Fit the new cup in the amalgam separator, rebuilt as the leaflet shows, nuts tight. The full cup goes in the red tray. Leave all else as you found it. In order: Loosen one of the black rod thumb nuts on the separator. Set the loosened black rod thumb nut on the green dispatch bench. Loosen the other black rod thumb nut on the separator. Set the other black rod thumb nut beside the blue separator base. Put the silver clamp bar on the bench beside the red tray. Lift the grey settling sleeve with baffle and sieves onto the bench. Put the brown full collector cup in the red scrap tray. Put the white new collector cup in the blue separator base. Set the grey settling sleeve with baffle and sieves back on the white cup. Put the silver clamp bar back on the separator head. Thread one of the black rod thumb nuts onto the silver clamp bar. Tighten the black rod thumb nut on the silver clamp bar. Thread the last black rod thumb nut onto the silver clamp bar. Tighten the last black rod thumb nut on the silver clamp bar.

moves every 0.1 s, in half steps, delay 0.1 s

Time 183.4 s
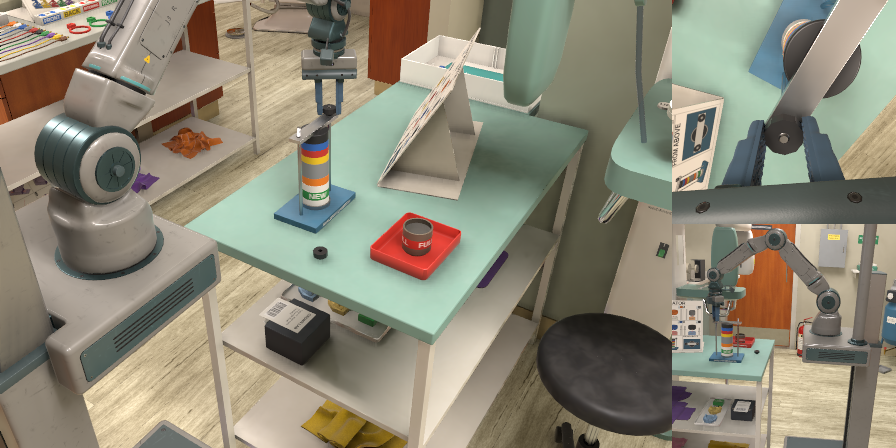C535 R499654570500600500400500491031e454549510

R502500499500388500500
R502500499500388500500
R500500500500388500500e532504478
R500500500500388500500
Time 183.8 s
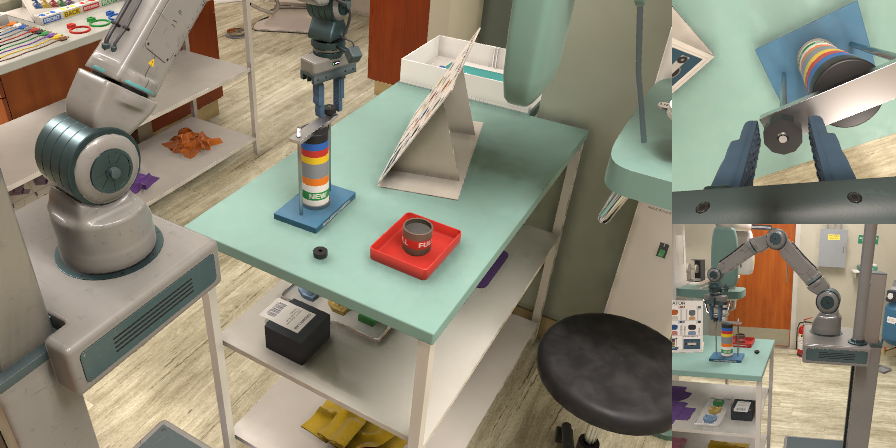C535 R499654570500600500438500422038e460549506

R502500499500388500500
R500500500500388500500
R498500501500388500500
R500500500500388500500e533510479
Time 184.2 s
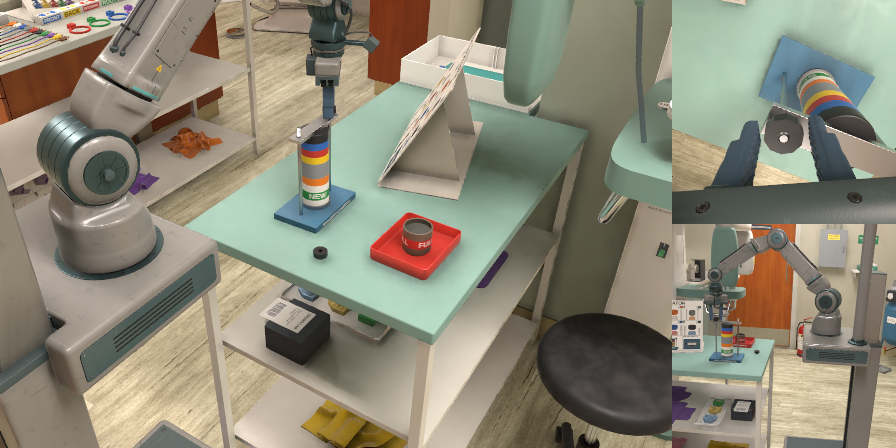C535 R499654570500600501515501401038e466551502

R500500500500388500500
R502500499499388498500
R500500500499388498500
R498500501498388501500e533518479
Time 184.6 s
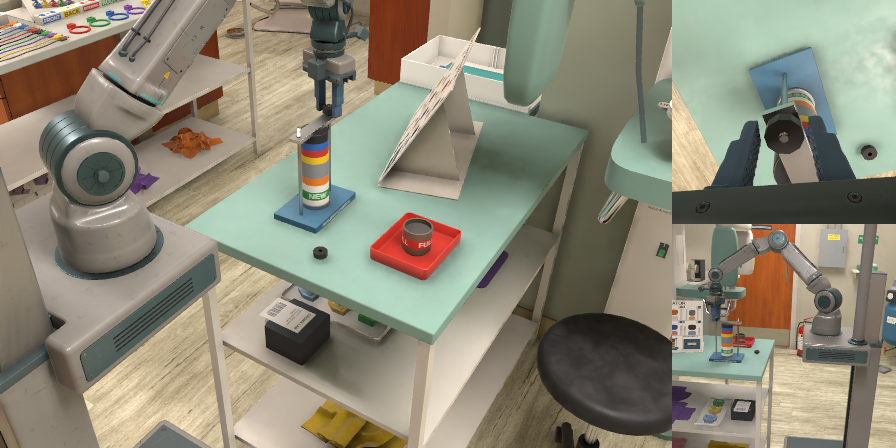C535 R499654570500600500583500444038e472553498

R500500500498388501500
R502498499500388500500
R500500500500388500500
R500500500500388500500
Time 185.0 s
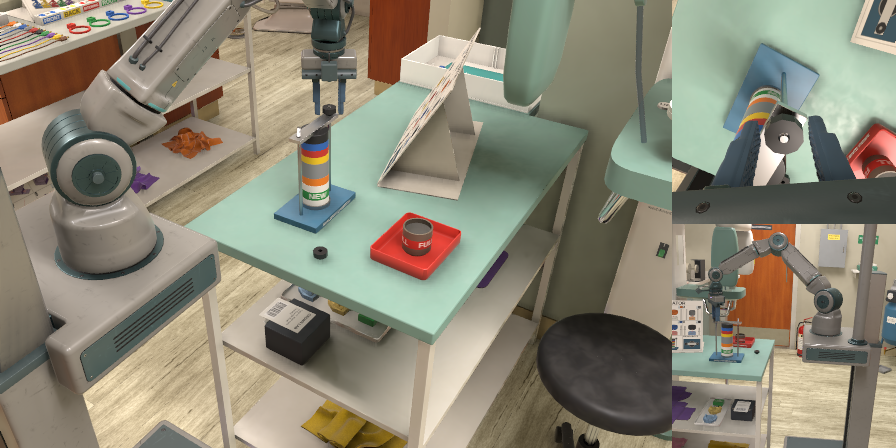C535 R499653570500600500597500523038e478557494

R500500500500388500500e531524480
R500500500500388500500
R499500498500388500500
R500500500500388500500
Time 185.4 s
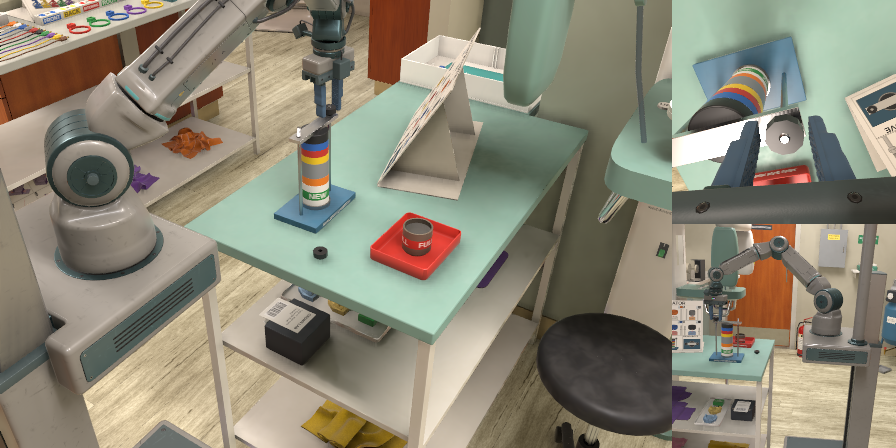C535 R499653570500600500549500587038e484562490

R500500500499388498500e529528486
R500500500499388498500
R500500500500388500500
R498500501500388500500
